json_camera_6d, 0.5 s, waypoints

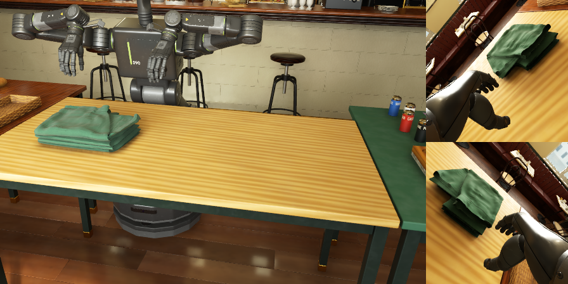R -544 -288 1491, -2 91 42, -9 42 -90, 70, tips 15 4 124, 21 89 126, 4 89 126, -12 89 121, -27 90 109. L -216 -259 1468, -2 91 42, 43 -38 82, 69, tips 15 -5 124, 21 -89 126, 4 -89 125, -12 -89 121, -28 -92 108. Base. Camera 1339, 2 -91 -42
{"right": {"position": [-0.544, -0.288, 1.491], "rotation": [0.996, 0.055, -0.076, -0.092, 0.418, -0.904], "gripper": 0.070, "thumb": [0.015, 0.004, 0.124], "index": [0.021, 0.089, 0.126], "middle": [0.004, 0.089, 0.126], "ring": [-0.012, 0.089, 0.121], "little": [-0.027, 0.090, 0.109]}, "left": {"position": [-0.216, -0.259, 1.468], "rotation": [-0.904, -0.195, 0.381, 0.427, -0.375, 0.823], "gripper": 0.069, "thumb": [0.015, -0.005, 0.124], "index": [0.021, -0.089, 0.126], "middle": [0.004, -0.089, 0.125], "ring": [-0.012, -0.089, 0.121], "little": [-0.028, -0.092, 0.108]}, "base": [0.000, 0.000, 0.000]}

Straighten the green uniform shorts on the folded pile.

{"right": {"position": [-0.543, -0.291, 1.495], "rotation": [0.996, 0.056, -0.075, -0.092, 0.414, -0.906], "gripper": 0.070, "thumb": [0.015, 0.004, 0.125], "index": [0.021, 0.088, 0.126], "middle": [0.004, 0.088, 0.126], "ring": [-0.012, 0.089, 0.121], "little": [-0.027, 0.092, 0.109]}, "left": {"position": [-0.215, -0.263, 1.471], "rotation": [-0.904, -0.193, 0.381, 0.427, -0.370, 0.825], "gripper": 0.069, "thumb": [0.015, -0.005, 0.124], "index": [0.021, -0.088, 0.125], "middle": [0.004, -0.088, 0.125], "ring": [-0.012, -0.090, 0.121], "little": [-0.028, -0.092, 0.108]}, "base": [-0.073, 0.000, -0.002]}
